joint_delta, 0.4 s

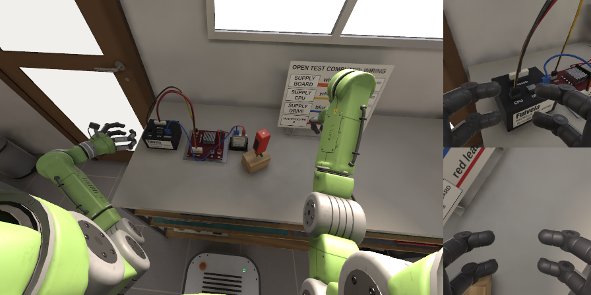R joints 9 -8 88 44 111 140 -105, 549 -336 1081, 20 -28 -94, -82 -57 -1, 45, tips 18 -31 131, 18 30 131, -18 31 131, -18 -30 131. L joints 52 8 14 91 101 -106 59, 548 423 1028, 84 -41 -34, -44 -90 0, 35, tips 18 26 130, 18 -25 131, -18 -25 131, -18 25 130. Torso joints 751. Base. Camera 105 8 1587, 58 5 -81, 9 -100 0

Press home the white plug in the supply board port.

done
